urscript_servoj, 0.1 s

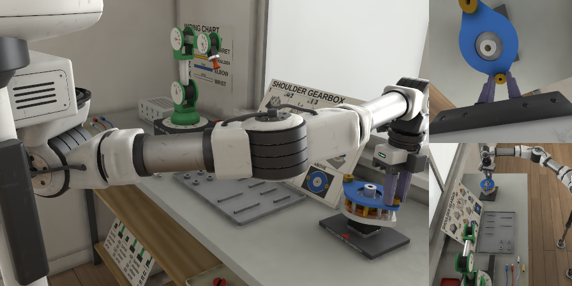R joints 62 98 -91 56 -83 93 -72, 791 -370 132, 0 0 -100, 91 -40 0, 24. Torso joints 581. Base. Camera -10 -605 538, 67 65 -36, 69 -72 0
servoj([1.0888, 1.7076, -1.5921, 0.9847, -1.4407, 1.6255, -1.2564])
rq_move(200)
set_torso([0.581])
set_base([0.000, 0.000, 0.0000])

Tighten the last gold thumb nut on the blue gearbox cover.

servoj([1.0884, 1.7177, -1.6101, 0.9883, -1.4248, 1.6138, -0.6957])
rq_move(228)
set_base([0.000, 0.000, 0.0002])
